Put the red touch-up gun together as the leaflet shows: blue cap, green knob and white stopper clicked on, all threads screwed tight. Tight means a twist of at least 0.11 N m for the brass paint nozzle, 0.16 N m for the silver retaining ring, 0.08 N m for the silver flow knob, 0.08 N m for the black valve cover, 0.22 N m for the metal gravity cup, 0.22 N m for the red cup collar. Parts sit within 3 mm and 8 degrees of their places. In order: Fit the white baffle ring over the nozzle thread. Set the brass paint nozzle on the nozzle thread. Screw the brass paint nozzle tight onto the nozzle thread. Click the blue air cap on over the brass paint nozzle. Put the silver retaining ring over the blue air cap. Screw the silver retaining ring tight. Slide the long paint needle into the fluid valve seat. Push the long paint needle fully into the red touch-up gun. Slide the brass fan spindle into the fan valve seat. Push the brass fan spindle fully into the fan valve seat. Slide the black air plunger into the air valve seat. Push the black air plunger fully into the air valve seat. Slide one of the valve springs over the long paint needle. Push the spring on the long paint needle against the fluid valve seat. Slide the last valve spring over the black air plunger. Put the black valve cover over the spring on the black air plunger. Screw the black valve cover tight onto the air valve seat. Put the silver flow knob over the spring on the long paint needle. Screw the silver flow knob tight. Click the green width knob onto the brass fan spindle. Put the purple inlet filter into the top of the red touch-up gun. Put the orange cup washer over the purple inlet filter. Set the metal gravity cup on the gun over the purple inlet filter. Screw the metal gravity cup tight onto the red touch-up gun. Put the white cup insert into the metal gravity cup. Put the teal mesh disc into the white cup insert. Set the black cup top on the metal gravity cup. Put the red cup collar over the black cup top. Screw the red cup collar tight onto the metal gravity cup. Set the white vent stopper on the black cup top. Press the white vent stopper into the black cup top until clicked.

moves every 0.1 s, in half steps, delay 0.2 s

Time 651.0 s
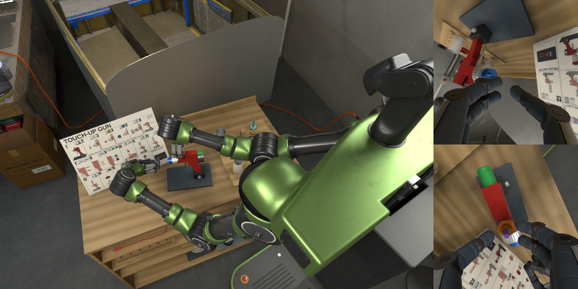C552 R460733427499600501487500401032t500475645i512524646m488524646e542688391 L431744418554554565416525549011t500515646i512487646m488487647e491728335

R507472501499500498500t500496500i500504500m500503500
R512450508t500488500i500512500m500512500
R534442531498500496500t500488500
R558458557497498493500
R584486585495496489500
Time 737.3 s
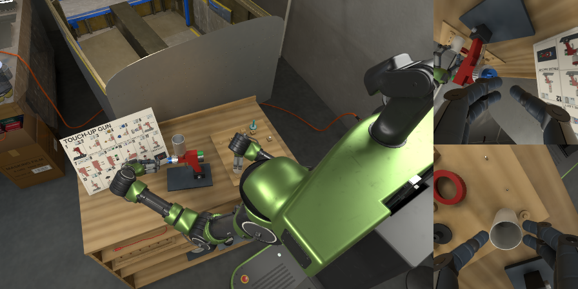C552 R525771437500600500485500401043t500469646i512530646m488530647e599734385 L431744418554554565416525549011t500515646i512487646m488487647e491728335

Rt500506498i500497499m500496499
Rt500508498i500495499m500495499
Rt500507498
Rt500507499i500493499m500493499
Ri500494499
hold
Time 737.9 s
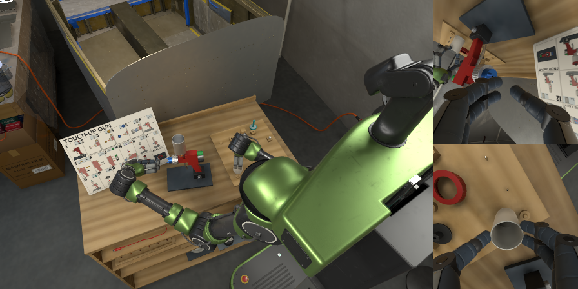C552 R525771437500600500485500401039t500472645i512528646m488528647e599734385 L431744418554554565416525549011t500515646i512487646m488487647e491728335

Rt500507498
hold
hold
R501476502502500499500
R498452505
R486426513505500498500
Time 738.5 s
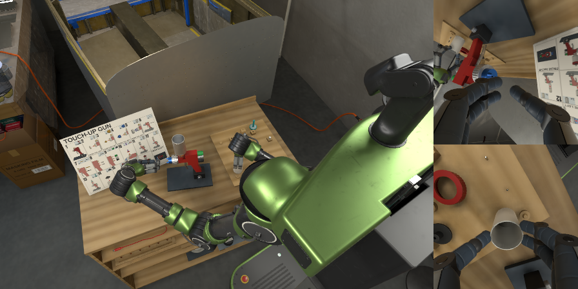C552 R525771437500600500485500401039t500472645i512528646m488528647e599734385 L431744418554554565416525549011t500515646i512487646m488487647e491728335

R476412520507500497500
R459396525509500496500
R444384527508498494500
R432376524506496495500
R426374520506492495500
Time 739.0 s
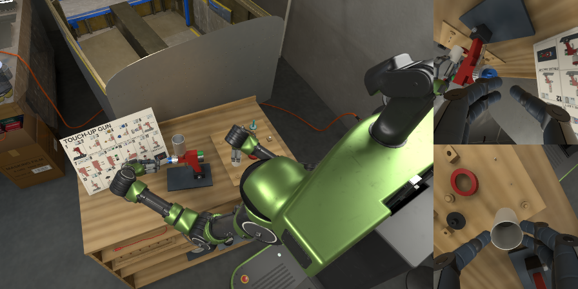C552 R520755441502600504485505401039t500472645i512528646m488528647e588730389 L431744418554554565416525549011t500515646i512487646m488487647e491728335

R421374514505490496500
R417374506503488497500
R414374499499486498500
R412376493500482500500
R411378487498480501500
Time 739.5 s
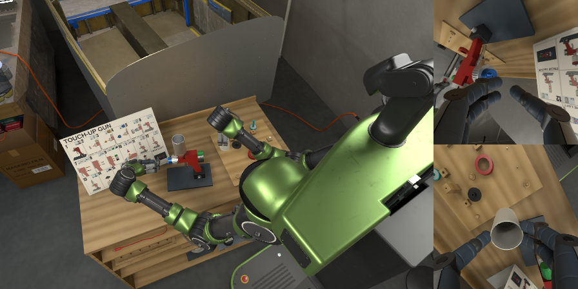C552 R503729444505600508491508401039t500472645i512528646m488528647e567716396 L431744418554554565416525549011t500515646i512487646m488487647e491728335

R410382481498476501500
R412382474496474502500
R410386466495470502500
R409388458495468502500
R408394451493466503500
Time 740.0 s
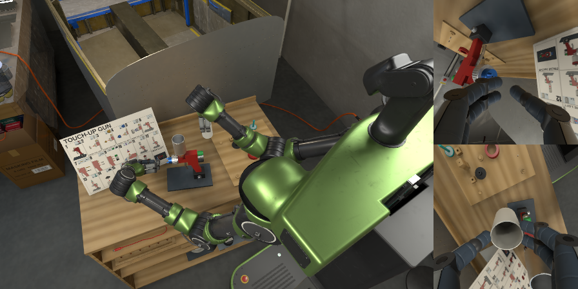C552 R484704441505600507507507400039t500472645i512528646m488528647e549696398 L431744418554554565416525549011t500515646i512487646m488487647e491728335

R408408442494464505500
R415430442492464506500
R435474448492470506500
R458516464494478505500
R479542479
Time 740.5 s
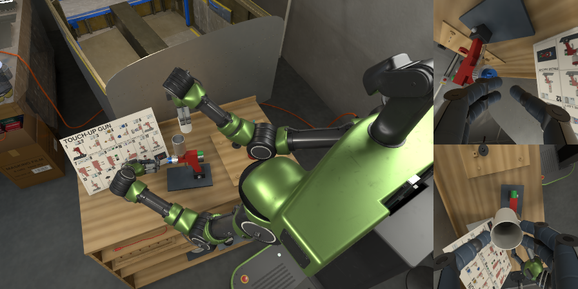C552 R464685430501600503531502405039t500472645i512528646m488528647e538678395 L431744418554554565416525549011t500515646i512487646m488487647e491728335

R494546492
R501530497
hold
hold
hold
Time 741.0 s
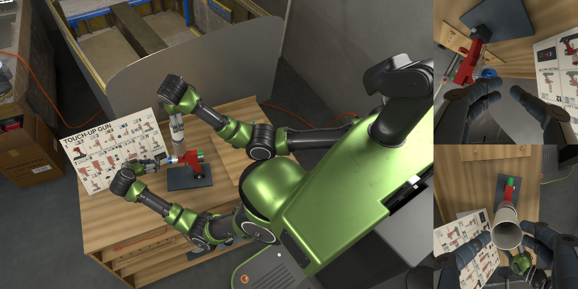C552 R459692427500600500538500408039t500472645i512528646m488528647e539681393 L431744418554554565416525549011t500515646i512487646m488487647e492728335

hold
Rt500506499m500493498
hold
R506498499
hold
hold
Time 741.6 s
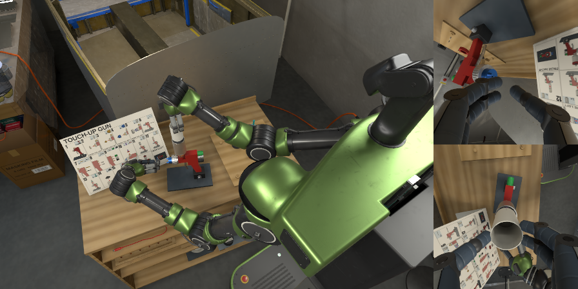C552 R459692427500600500538501408039t500471645i512528646m488528646e539681393 L431744418554554565416525549011t500515646i512487646m488487647e491728335

hold
hold
R505500496505500502500
R507502492511500504500
R509506490516500506500
R508506488518500507500
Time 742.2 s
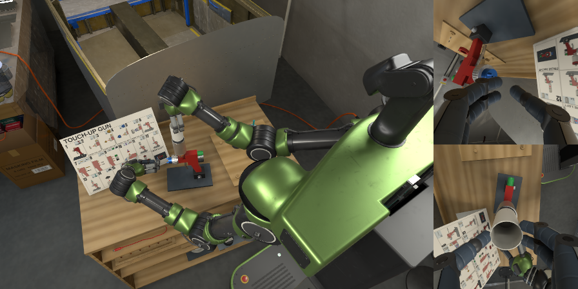C552 R460693427499600503538503408039t500471645i512527646m488528646e540682393 L431744418554554565416525549011t500515646i512487646m488487647e491728335

R508506488518500507500
R508506488516500506500
R507506492511500506500
R506508495
R505506498
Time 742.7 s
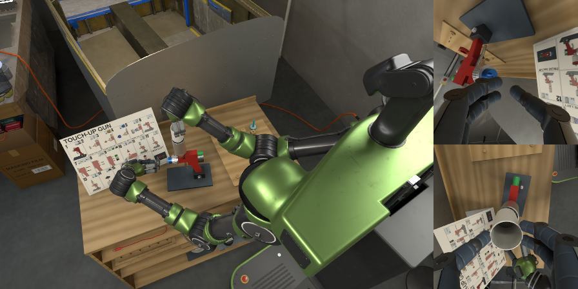C552 R460694425494599514538516409039t500471645i512527646m488528646e542689388 L431744418554554565416525549011t500515646i512487646m488487647e491728335

R504504498
R505502496
R506500493
R509498490
R509498490
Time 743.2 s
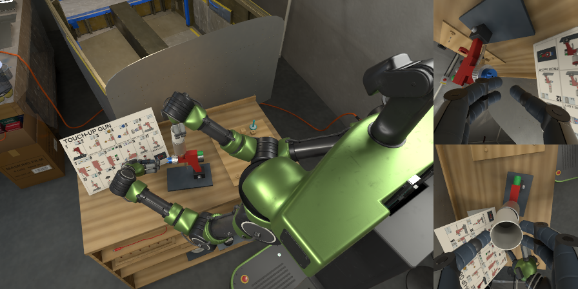C552 R461696424493599515538517409039t500471645i512527646m488528646e543691387 L431744418554554565416525549011t500515646i512487646m488487647e491728335

R507500492
R505502498499500498500
R502502504492500497500
R500502509486500493500
R499500512482500493500
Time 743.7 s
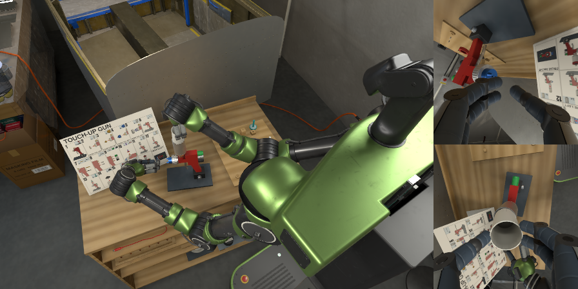C552 R461696423494599515538516409039t500471645i512527646m488527646e543691387 L431744418554554565416525549011t500515646i512487646m488487647e491728335

R497500512482500493500
R499500512482500495500
R499500513484500494500
R500500511
R501502506492498497500
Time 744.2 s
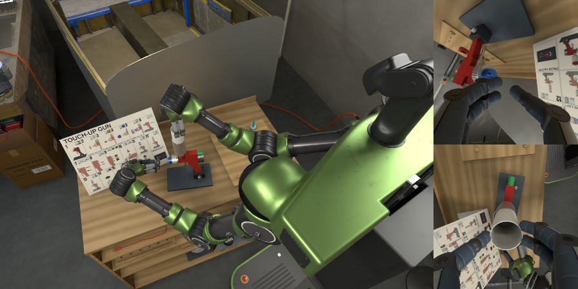C552 R460696426499600503538503408039t500471645i512527646m488527646e541685392 L431744418554554565416525549011t500515646i512487646m488487647e491728335

R502500504
R503500503
hold
hold
hold
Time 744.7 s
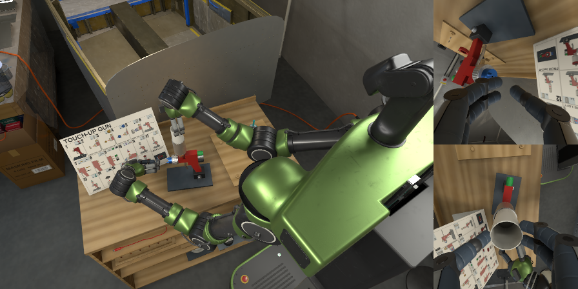C552 R460697427500600499539499408039t500471645i512527646m488528646e540683394 L431744418554554565416525549011t500515646i512487646m488487647e492728335

R504506498
R504514498
R504524498
R504528498
R504534500
R504538500
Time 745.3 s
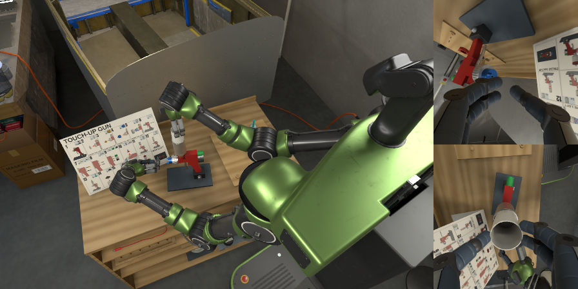C552 R460700427500600499539499408039t500471645i512527646m488528646e541685393 L431744418554554565416525549011t500515646i512487646m488487647e491728335

R504540500
R504538498
R502532499
R504528498
R504522498
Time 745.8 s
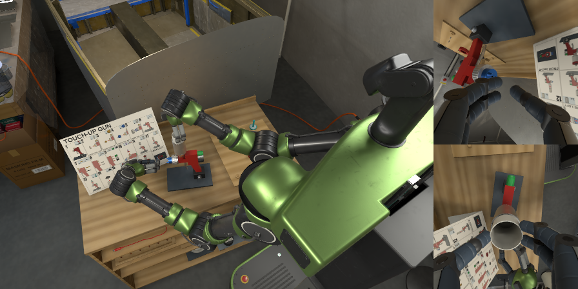C552 R460708427500600499539499408039t500471645i512527646m488527646e543689393 L431744418554554565416525549011t500515646i512487646m488487647e491728335

R504516498
hold
hold
R504500500
hold
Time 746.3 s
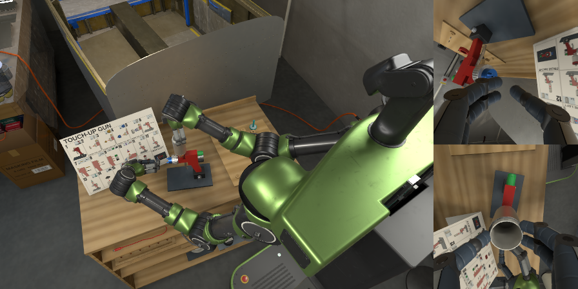C552 R460712427500600499539499408039t500471645i512527646m488528646e544690393 L431744418554554565416525549011t500515646i512487646m488487647e491728335

hold
Rt500503499i500497499m500497499
R504498498t500499500i500499500m500499500
Rt500498500i500502500m500501500
Rt500498500i500503500m500503500
Rt500497500i500505500m500504500
Rt500497500m500504500
hold
Ri500502500m500502500
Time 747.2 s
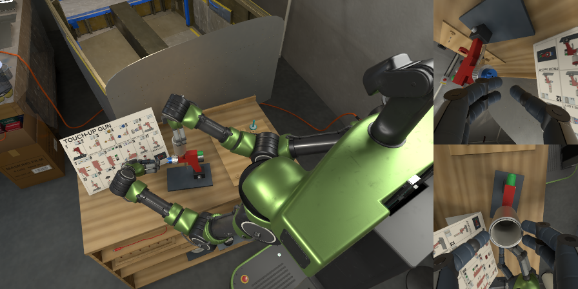C552 R460712427500600499539499408047t500467645i512531646m488531646e544690393 L431744418554554565416525549011t500515646i512487646m488487647e491728335

Rt500499500
hold
R504494500
R504484500
R504474500
R504466498
R504468498
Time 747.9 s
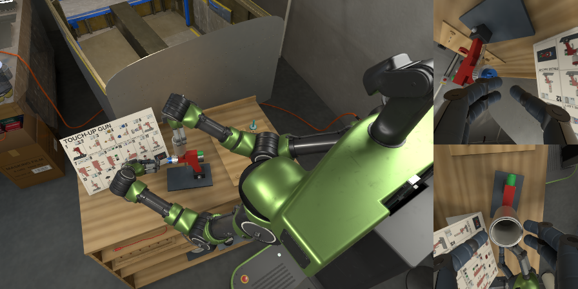C552 R460710427500600499539499408050t500466645i512533646m488533646e543690393 L431744418554554565416525549011t500515646i512487646m488487647e491728335

hold
hold
hold
hold
R510478507499502498500t500508500i500492500m500492500
R521466517500502496500t500512500i500488500m500488500
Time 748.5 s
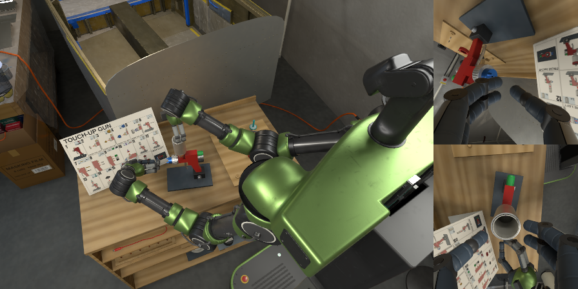C552 R460706427500600499539499408050t500466645i512533646m488533646e542688393 L431744418554554565416525549011t500515646i512487646m488487647e491728335

R540476541498504490500t500512500i500488500m500488500
R562506564496504486500t500511500i500489500m500489500
R582538586494508483500t500503500i500498500m500498500
R594556598494510481500t500502500i500498500m500498500
R600566602494512483500t500502500i500499500m500499500
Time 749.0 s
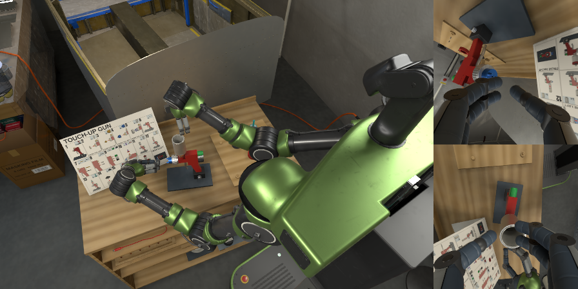C552 R468705436507600497536495407022t500480645i512519646m488519646e544688398 L431744418554554565416525549011t500515646i512487646m488487647e491728335

R604570600493512484500t500505498i500496499m500496499
R605572598494514487500t500501500i500499500m500499500
R606570595495516489500t500503499i500497499m500497499
R610570593496518491500t500499501i500499501m500499501
R611570593497520493500t500501500i500499500m500499500
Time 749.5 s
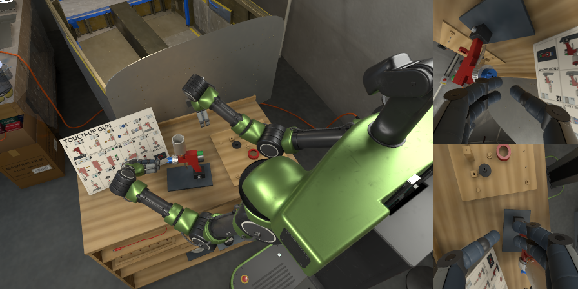C552 R489720457518598491526487404018t500483645i512518646m488517646e555698409 L431744418554554565416525549011t500515646i512487646m488487647e491728335

R615568591498522495500t500504499i500497499m500497499
R617566590499524498500t500501500i500499500m500499500
R619564589502528499500t500499501m500500501
R621564588503530503500i500501501m500501501
R620562587507532506500
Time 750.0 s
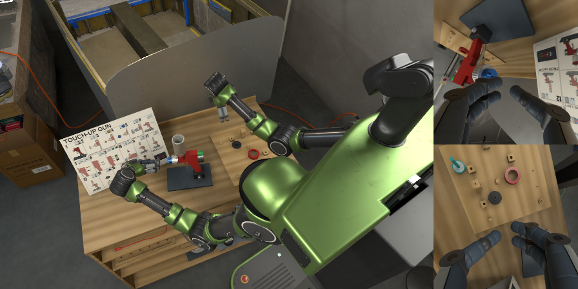C552 R512734476519597486510484402014t500484645i512516646m488516646e568707417 L431744418554554565416525549011t500515646i512487646m488487647e491728335

R621560588510534509500
R620556591514536511500
R618556592517540514500
R609558592521540517500
R593562585523538516500
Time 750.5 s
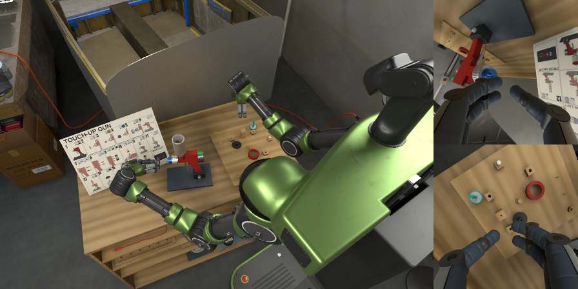C552 R536747495509599489485491402016t500483646i512516647m488516647e583715421 L431744418554554565416525549011t500515646i512487646m488487647e491728335

R565570563519526513500
R536576536512516508500
R515572513
R504558505
R502536499
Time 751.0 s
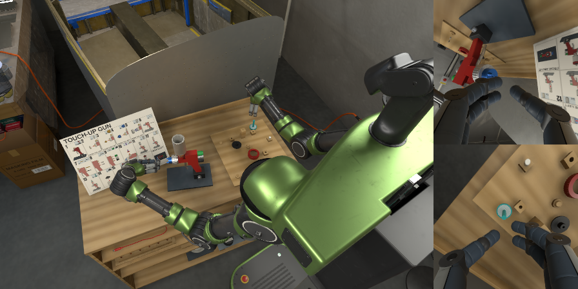C552 R549762508500600499468499405016t500483646i512516647m488516647e592719421 L431744418554554565416525549011t500515646i512487646m488487647e491728335

hold
hold
hold
hold
hold
hold
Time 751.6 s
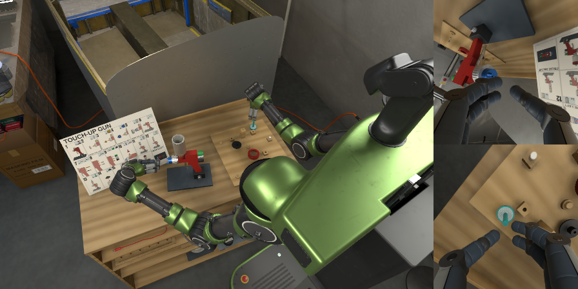C552 R549766508500600500468500405016t500483646i512516647m488516647e592719420 L431744418554554565416525549011t500515646i512487646m488487647e491728335

hold
R499498498
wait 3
R504510498
R504522498
R504532498
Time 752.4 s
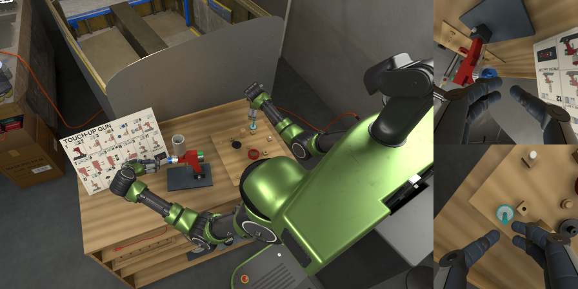C552 R548767508500600500468500405016t500483646i512516647m488516647e592719420 L431744418554554565416525549011t500515646i512487646m488487647e491728335

R504534498
R504530498
R504526498
R502520499
R502514499
